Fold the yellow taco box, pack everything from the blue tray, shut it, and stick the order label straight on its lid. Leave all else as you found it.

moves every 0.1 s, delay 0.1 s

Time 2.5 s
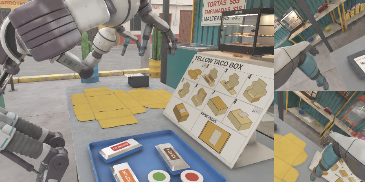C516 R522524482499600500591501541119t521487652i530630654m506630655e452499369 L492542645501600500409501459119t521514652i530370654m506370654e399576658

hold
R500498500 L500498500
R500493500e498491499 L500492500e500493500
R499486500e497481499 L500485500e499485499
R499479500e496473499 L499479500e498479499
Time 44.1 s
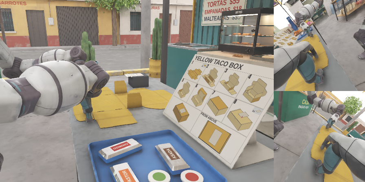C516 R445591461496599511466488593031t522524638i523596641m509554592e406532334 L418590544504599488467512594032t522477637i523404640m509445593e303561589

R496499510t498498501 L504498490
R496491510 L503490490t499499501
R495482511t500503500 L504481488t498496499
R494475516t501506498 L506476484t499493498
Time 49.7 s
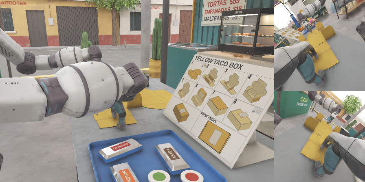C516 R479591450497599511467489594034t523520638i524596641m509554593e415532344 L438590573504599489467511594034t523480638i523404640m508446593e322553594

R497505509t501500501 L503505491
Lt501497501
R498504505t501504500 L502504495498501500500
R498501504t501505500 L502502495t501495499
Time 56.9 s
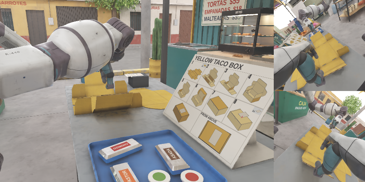C516 R466556463497600509467491594035t523520638i523596640m509555593e420523343 L450554560504599491467510594036t523481639i523403641m509446593e338545595

R462483504496500499500t498494511i498507511 L537482494504500501500t499505510i499494511
R476490502t500494511i499508512 L522489495503500501500t499506511i498492512
R491496501t501494508 L507496498t501504507i499495507
Ri500502503 Lt501503503
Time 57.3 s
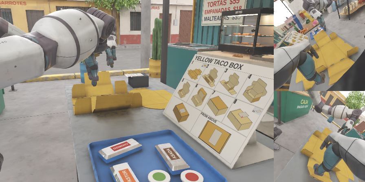C516 R453550463499600504467496594046t521513651i521605653m509555593e419519339 L462548558501600495467505594046t521487651i521395654m509446593e354538592

Rt503499501
Rt502499500 L500500500500500499500
Rt500499500
Rt498499500 Lt499501500
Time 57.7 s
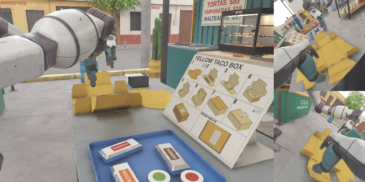C516 R453550464498600505467495594049t524511653i521606655m509555593e419519339 L462548558502600495467505594048t522489653i521394655m509446593e354538592

R500499501
hold
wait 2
Li501499500
Lt500506501i502493501m499499513
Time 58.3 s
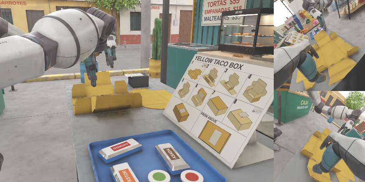C516 R453550464498600505467495594049t522510653i521606655m509555593e419519339 L462548558502600495467505594049t521489653i521394655m509446593e354538592

Lt500514501i505484501m498485539
Lt500518500i507483500m497450556
Lt500518498i507485498m498435546
Li504491498m499447521
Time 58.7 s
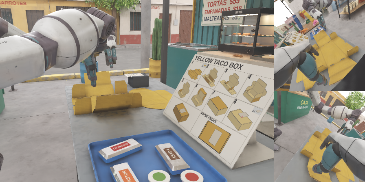C516 R453550464498600505467495594049t522510653i521606655m509555593e419519339 L462548558502600495467505594088t521506654i527377655m506417645e354538592

Lm500472502
Lm500485499
hold
Ri500501500
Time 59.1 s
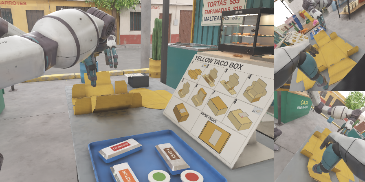C516 R453550464498600505467495594049t522510653i521606655m509555593e419519339 L462548558502600495467505594119t521514652i530370653m505373654e354538592

Rt499494501i502507501m499501514
Rt499486500i505511501m498518541
Rt500481499i507519499m497545556
Rt501482498i506514499m498570544
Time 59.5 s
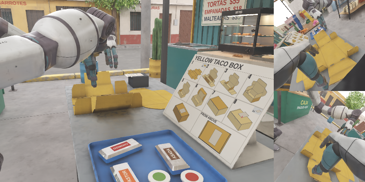C516 R453550464498600505467495594067t521501654i525615656m507562623e419519339 L462548558502600495467505594119t521514652i530370653m505370654e354538592

Ri504510499m499550521
Rt500495499i502505499m500528502
Rm500513499
hold
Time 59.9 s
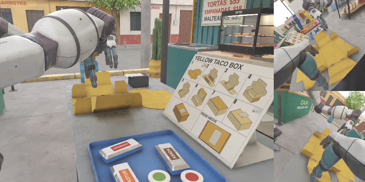C516 R453550464498600505467495594119t522486652i530628654m506622655e419519339 L462548558502600495467505594119t521514652i530370653m505370654e354538592

R495503501501500497500t500503501i500497501m500501500 L504503499500500502500t500497501i500503501m500503500
R487508503502500491500i500498501 L513509496499500504500m500501500
R481512505503500487500t500511503i500493502m500494500 L519513494499500506500t500488503i500507502m500504500
R480513505504501486500t500501500i500498500m500499500 L520515494500500507500t500499500i500501500
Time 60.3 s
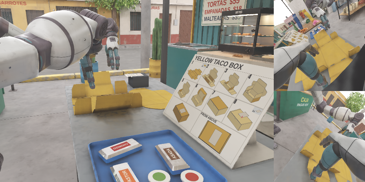C516 R450552465507600506466496594117t522489653i530626655m506626654e417519337 L465551557498600494467505594119t521511653i530373654m505372654e357538590

R479513505504501486500t500502500i500497499m500496500 L520515494500500506500t500498500i500503500m500506500
R479513506504500486500t500501499i500497498m500495500 L519515494500500506500t500498499i500504499m500507500
R479513506504500486500t500506500i500495499m500491500 L519514494500500506500t500493500i500509500m500510500
R480514506504500486500t500509500i500493499m500490500 L519514494499500506500t500490500i500510500m500510500
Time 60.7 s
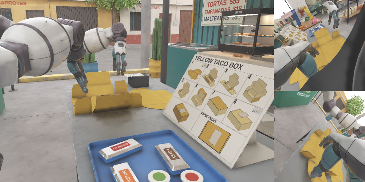C516 R442557468528595511467499594105t522494653i530618655m506621654e411521331 L473557555487599493467502594106t521505653i530379655m505379654e368535584

R482515505504500486500t500510500i500491500m500489500 L517515494499500506500t500490500i500510500m500511500
R485516504504500487500t500511500i500491500m500495500 L514517496499500507500t500490500i500504500m500505500
R489517502504500488500t500511500i500491500m500495500 L511518498499500508500t500490500i500505500m500505500
R494520501504500490500t500509500i500495500m500495500 L507519499498500508500t500496500i500505500m500505500
